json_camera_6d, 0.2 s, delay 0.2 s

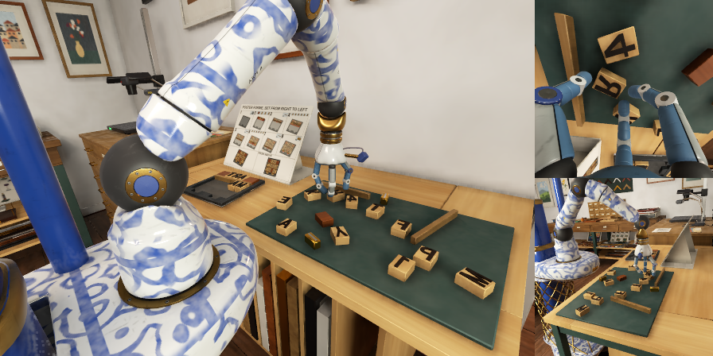R 187 36 764, 7 93 37, -91 21 -35, 44, tips 0 -58 147, 14 8 147, -13 8 146. Base. Camera 372, -7 -93 -36
{"arm": {"position": [0.187, 0.036, 0.764], "rotation": [0.404, 0.313, -0.859, -0.912, 0.210, -0.353], "gripper": 0.044, "thumb": [0.000, -0.058, 0.147], "index": [0.014, 0.008, 0.147], "middle": [-0.013, 0.008, 0.146]}, "base": [0.000, 0.000, 0.000]}

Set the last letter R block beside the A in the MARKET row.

{"arm": {"position": [0.188, 0.046, 0.767], "rotation": [0.404, 0.314, -0.859, -0.912, 0.213, -0.351], "gripper": 0.044, "thumb": [0.000, -0.058, 0.147], "index": [0.014, 0.008, 0.147], "middle": [-0.013, 0.008, 0.146]}, "base": [0.000, 0.000, 0.000]}
